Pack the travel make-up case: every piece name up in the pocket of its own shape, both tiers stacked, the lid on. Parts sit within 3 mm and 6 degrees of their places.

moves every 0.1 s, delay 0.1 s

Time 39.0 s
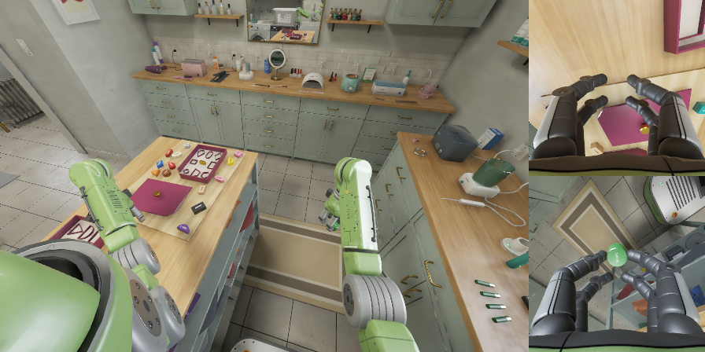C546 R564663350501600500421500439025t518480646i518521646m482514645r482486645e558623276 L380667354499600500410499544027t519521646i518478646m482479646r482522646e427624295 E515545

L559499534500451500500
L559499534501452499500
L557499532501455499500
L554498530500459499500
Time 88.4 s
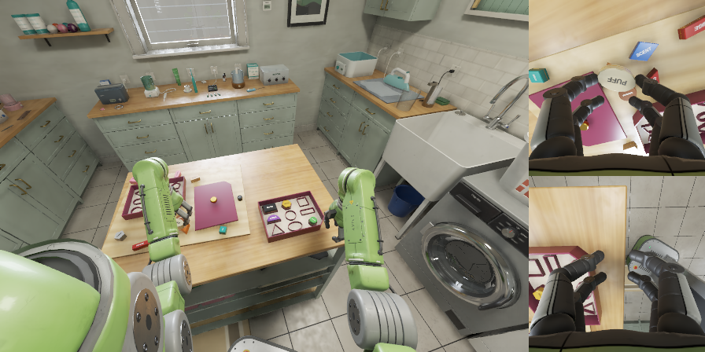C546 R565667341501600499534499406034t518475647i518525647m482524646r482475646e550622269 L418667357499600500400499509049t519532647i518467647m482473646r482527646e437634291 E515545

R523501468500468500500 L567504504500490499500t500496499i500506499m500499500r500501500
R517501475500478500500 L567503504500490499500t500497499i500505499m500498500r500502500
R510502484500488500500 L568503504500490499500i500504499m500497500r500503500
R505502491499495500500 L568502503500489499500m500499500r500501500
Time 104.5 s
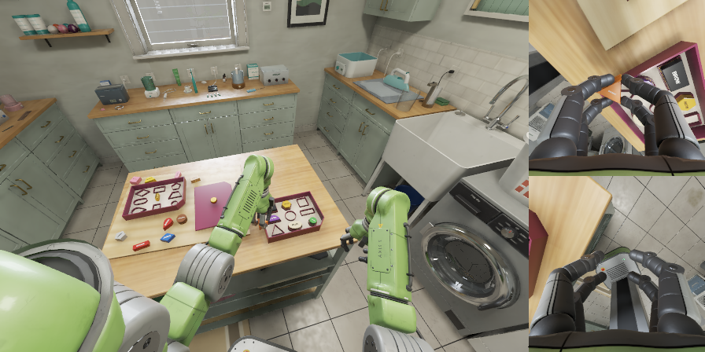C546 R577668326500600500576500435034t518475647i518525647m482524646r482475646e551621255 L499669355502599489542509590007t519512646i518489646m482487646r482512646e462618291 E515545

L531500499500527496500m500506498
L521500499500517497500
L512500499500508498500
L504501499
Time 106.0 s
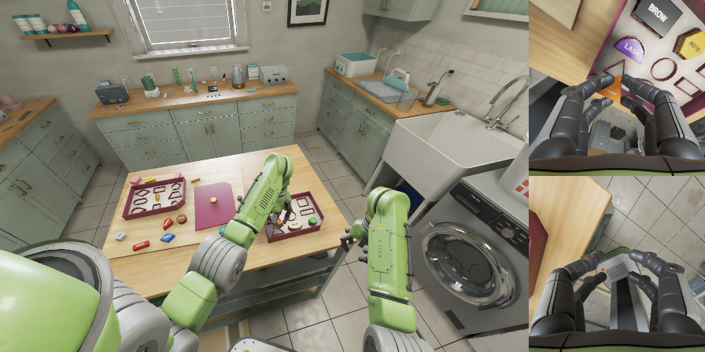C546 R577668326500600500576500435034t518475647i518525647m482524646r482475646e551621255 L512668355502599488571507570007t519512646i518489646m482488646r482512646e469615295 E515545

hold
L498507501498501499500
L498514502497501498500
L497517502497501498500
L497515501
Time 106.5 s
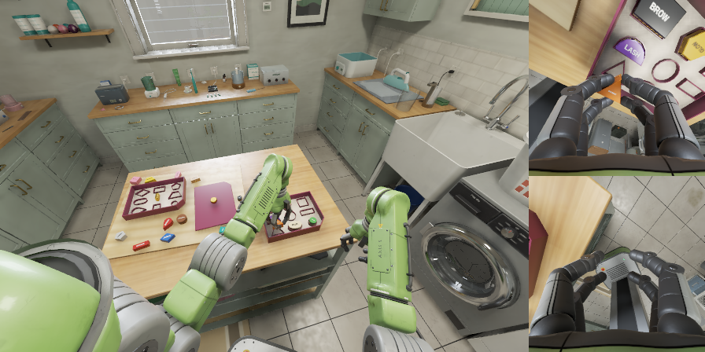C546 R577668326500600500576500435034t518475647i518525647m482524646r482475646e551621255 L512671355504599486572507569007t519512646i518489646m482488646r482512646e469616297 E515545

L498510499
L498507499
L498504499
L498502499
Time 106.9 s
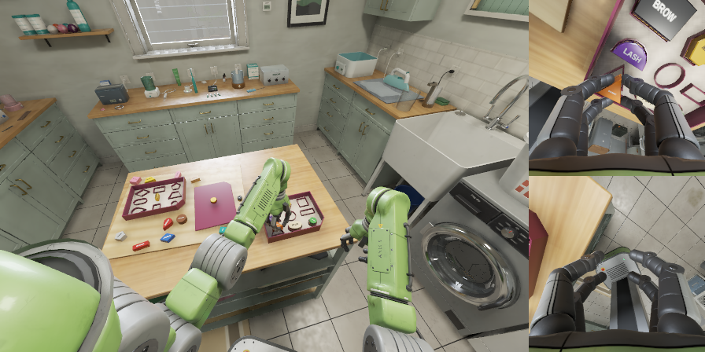C546 R577669326500600500576500435034t518475647i518525647m482524646r482475646e551621254 L512675355504599485572508569007t519512646i518489646m482488646r482512646e469618297 E515545

hold
hold
hold
L499502500500500503500
L500503500500500505500
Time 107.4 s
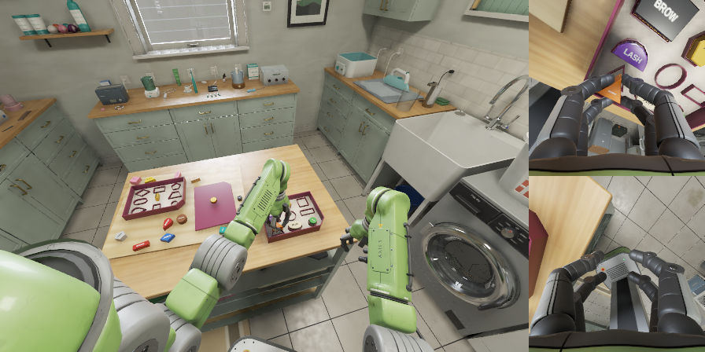C546 R577669326500600500576500435034t518475647i518525647m482524646r482475646e551621255 L511676355504599485572508569007t519512646i518489646m482488646r482512646e469618297 E515545

L501508499501500507500
L501512499501500508500
L500513499
L499509500500500502500
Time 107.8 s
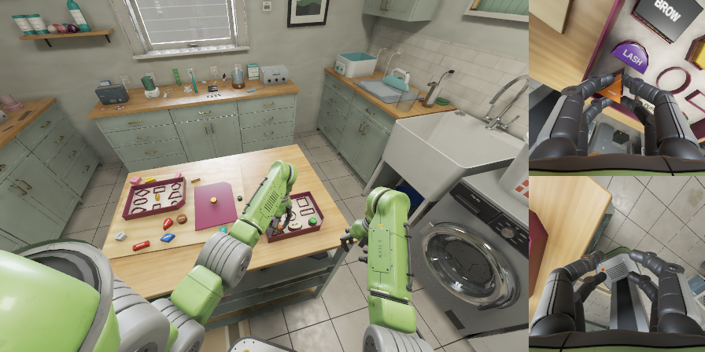C546 R577668326500600500576500435034t518475647i518525647m482524646r482475646e551621255 L512678355495599485571514569007t519512646i518489646m482488646r482512646e472618298 E515545

L498506499500500501500
hold
hold
hold
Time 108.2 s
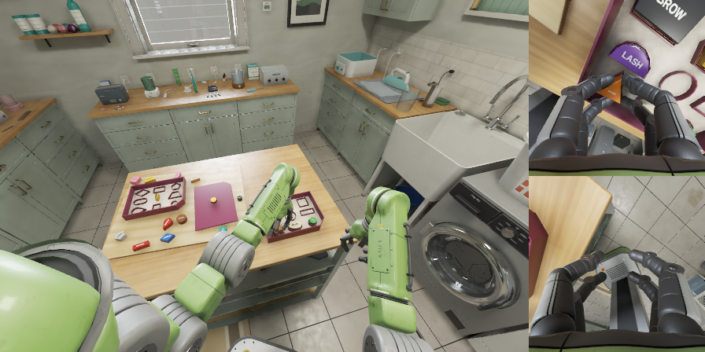C546 R577668326500600500576500435034t518475647i518525647m482524646r482475646e551621254 L512681355492599485571516569007t519512646i518489646m482488646r482512646e473618299 E515545

Lt500498499i500502499m500503498r500498499
Lt500499500i500501500m500501500r500499500
Lt500501500i500499500m500499500r500501500
Lt500502500i500498500m500498500r500502500
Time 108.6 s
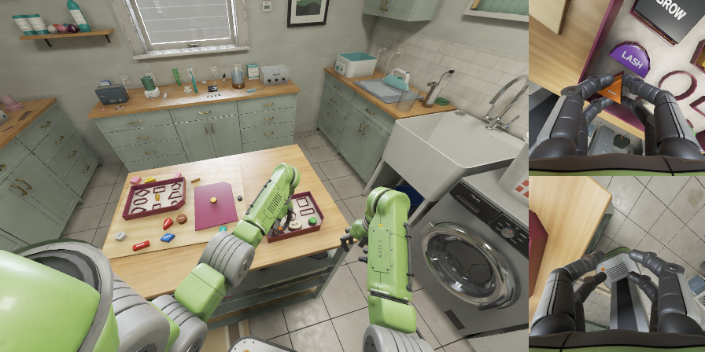C546 R577669326500600500576500435034t518475647i518525647m482524646r482475646e551621255 L512681356493599485571516569009t519513646i518488646m482487646r482513646e473618299 E515545

Lt500503500i500498500m500498500r500503500
Lt500503500i500497500m500497500r500503500
Li500497500r500501500
Li500498500
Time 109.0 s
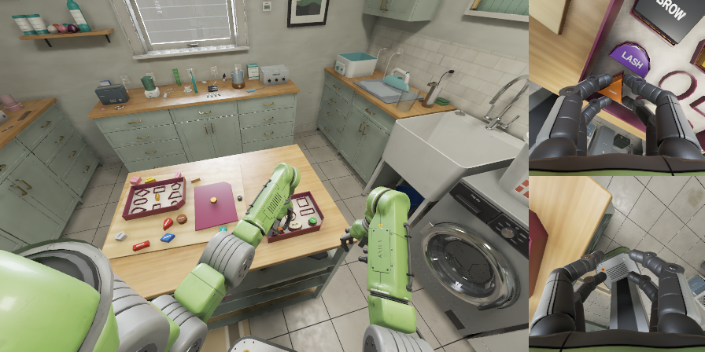C546 R577668326500600500576500435034t518475647i518525647m482524646r482475646e551621255 L512681356493599485571516569014t519516646i518485646m482484646r482516646e473618299 E515545

L498497499
L498491499
L498482500
L496475500i500499500r500501500
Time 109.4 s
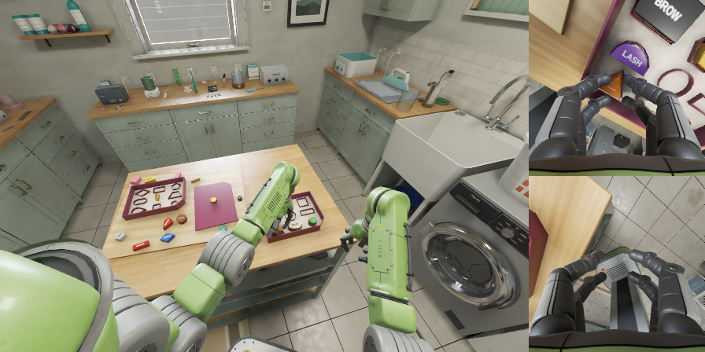C546 R577669326500600500576500435034t518475647i518525647m482524646r482475646e551621255 L512678355493599485571516569016t519516646i518484646m482483646r482516646e473618299 E515545

L490474500500498500500t500501500
L479481501501494500500i500499500
L465490503502489501500i500499500m500499500
L450496505503485501500
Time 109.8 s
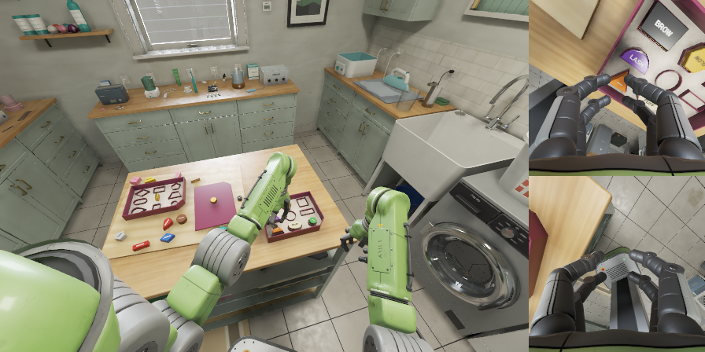C546 R577669326500600500576500435034t518475647i518525647m482524646r482475646e551621255 L507669356493599486567514573018t519517646i518483646m482483646r482517646e471613298 E515545

L439500506503482501500
L431502507504479501500
L428502508504478501500
L427501509504478501500
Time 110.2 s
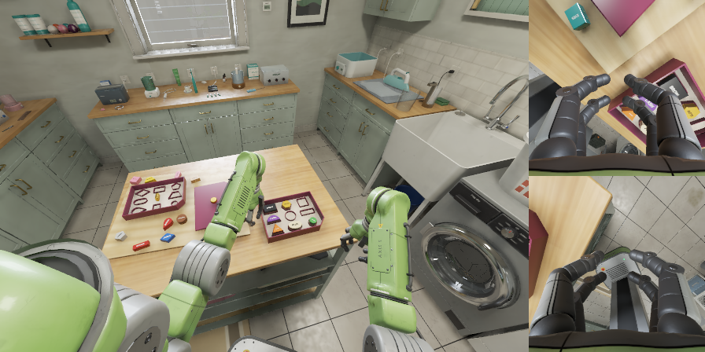C546 R577668326500600500576500435034t518475647i518525647m482524646r482475646e551621255 L482668359496599490545510589018t519517646i518483646m482482646r482517646e460616293 E515545

L427501510503478501500
L427502509503478501500
L427502509503478501500
L427502509504478501500
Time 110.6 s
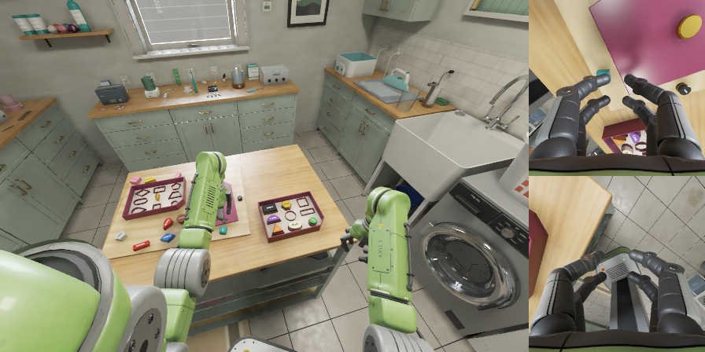C546 R577669326500600500576500435034t518475647i518525647m482524646r482475646e551621255 L453668362498600494515506599018t519517646i518483646m482482646r482517646e450619291 E515545

L427501510504479500500e485498502
L429502510503480500500e484496505
L436502509502482500500
L445502508502486500500
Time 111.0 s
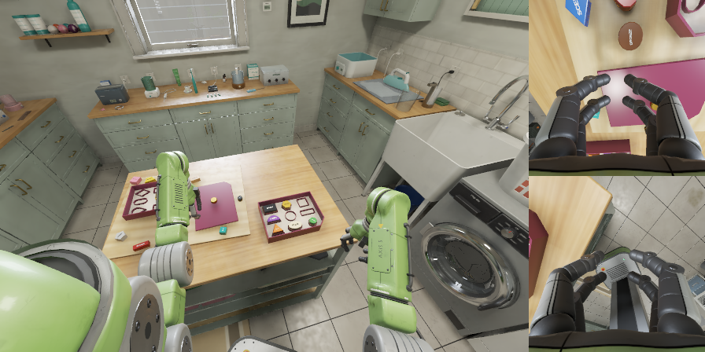C546 R577668326500600500576500435034t518475647i518525647m482524646r482475646e552621255 L424668366500600499485501599018t519517646i518483646m482482646r482517646e440619294 E515545

L460503506502491500500
L475507504501496501500
L487509502
L494508502500500501500
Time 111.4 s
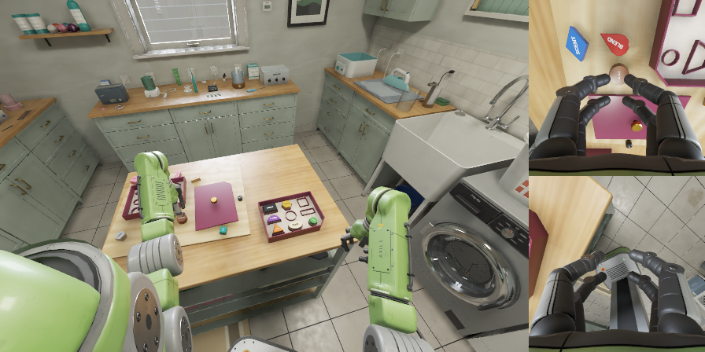C546 R578668326500600500576500435034t518475647i518525647m482524646r482475646e552621255 L410669367500600500474500597018t519517646i518483646m482482646r482517646e433619297 E515545

hold
hold
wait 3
L499503501
L499503502
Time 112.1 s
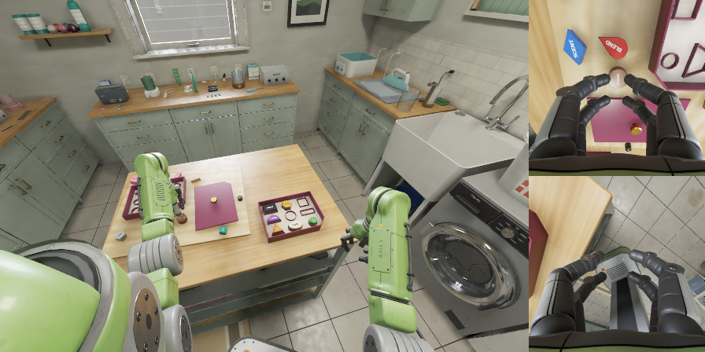C546 R577668326500600500576500435034t518475647i518525647m482524646r482475646e552621255 L409670367500600500474500596018t519517646i518483646m482482646r482517646e433619298 E515545

L499503502
hold
hold
L498511502500498499500t500506500i500494500m500494500r500507500
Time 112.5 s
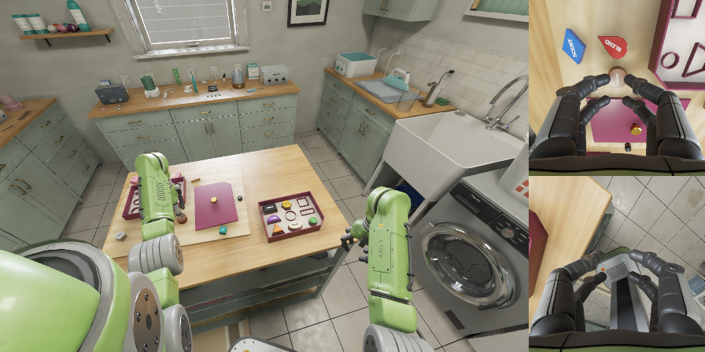C546 R577668326500600500576500435034t518475647i518525647m482524646r482475646e552621255 L410670368500600500474500596018t519517646i518483646m482482646r482517646e433619298 E515545

L497519503500496499500t500511500i500489500m500490500r500511500
L497523502
L498521502500498500500t500505500i500494500
L498518501
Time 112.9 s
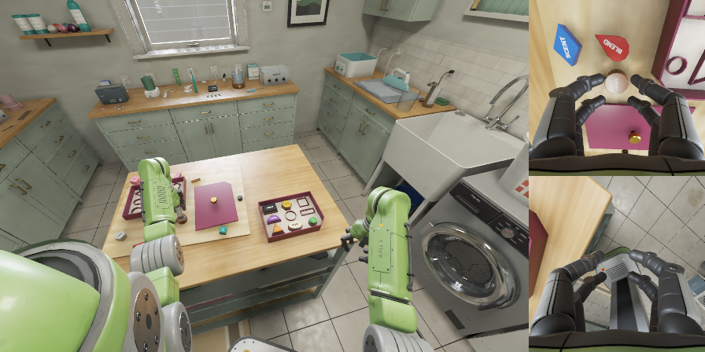C546 R577668326500600500576500435034t518475647i518525647m482524646r482475646e552621255 L409677368500600500470500595038t519527647i518473647m482474646r482526646e432622298 E515545

L499515501
L498511501
L498508501
L498505501
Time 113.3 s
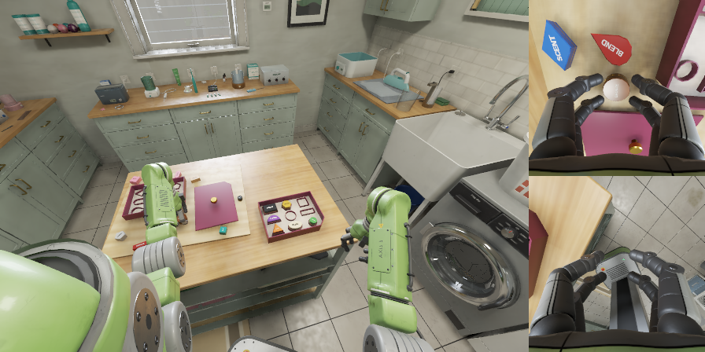C546 R577668326500600500576500435034t518475647i518525647m482524646r482475646e552621255 L409682368500600500469500595039t519528647i518472647m482473646r482528646e432624298 E515545

hold
hold
Lt500497500i500503500m500502500r500498500
Lt500495500i500505500m500505500r500496500
Lt500495500
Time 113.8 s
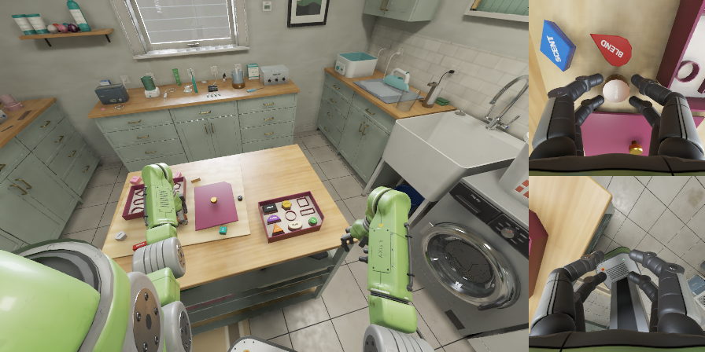C546 R577668326500600500576500435034t518475647i518525647m482524646r482475646e552621255 L409682368500600500469500595037t519526647i518474647m482473646r482527646e433624298 E515545

Lt500495500i500505500m500505500r500496500
Lt500495500i500505500m500505500r500496500
Lr500496500
Lt499500500i500503500m500503500r500496500
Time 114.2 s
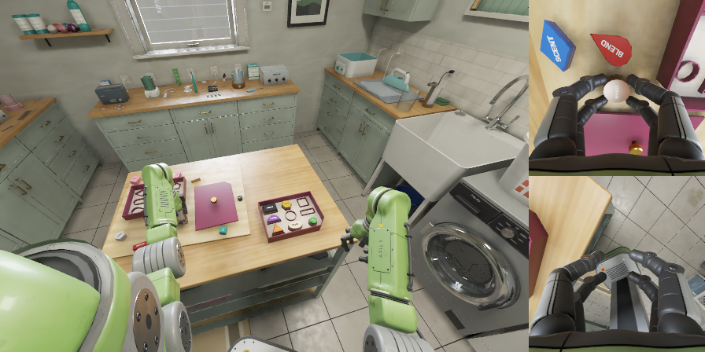C546 R577668326500600500576500435034t518475647i518525647m482524646r482475646e552621255 L409682368500600500469500595025t519520647i518479647m482479647r482522646e433624298 E515545

Lt500497499i500504499m500504499
L499502501t500495498i500507497m500507497r500495498
L499496501t500495498i500505498m500505498r500497498
L499488501t500496499i500504499m500504499r500497499
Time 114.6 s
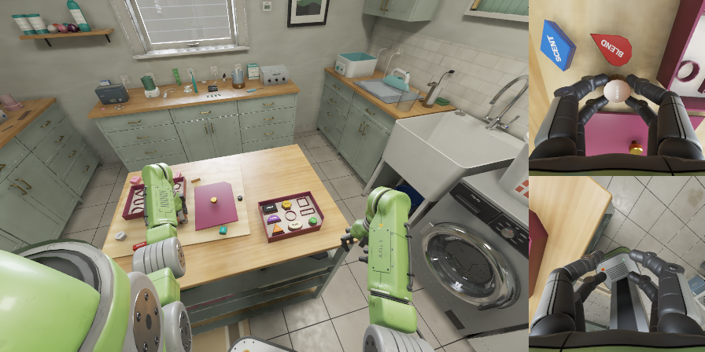C546 R577668326500600500576500435034t518475647i518525647m482524646r482475646e552621255 L409682368500600500469500595023t519520646i518481646m482480646r482521646e433624298 E515545

L499477501
L501472501
L511475502
L523483502
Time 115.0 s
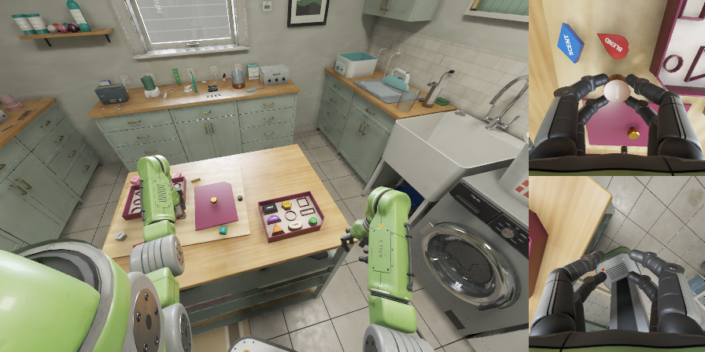C546 R577668326500600500576500435034t518475647i518525647m482524646r482475646e552621255 L410672368500600501469499595024t519520647i518480647m482480646r482521646e433621298 E515545

L538492502499501500500
L551498502
L563501502500502499500
L569502502
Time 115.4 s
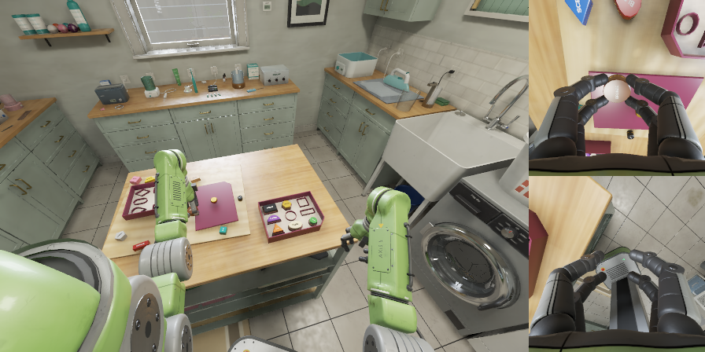C546 R577668326500600500576500435034t518475647i518525647m482524646r482475646e552621255 L428668369500600500470500595024t519520647i518480647m482480646r482521646e439620297 E515545

L571502502i500505499m500505499r500496499
L571502501499501500500t500495498i500506498m500506498r500495498
L571501502e533496501
L572501503500501499500e533494503
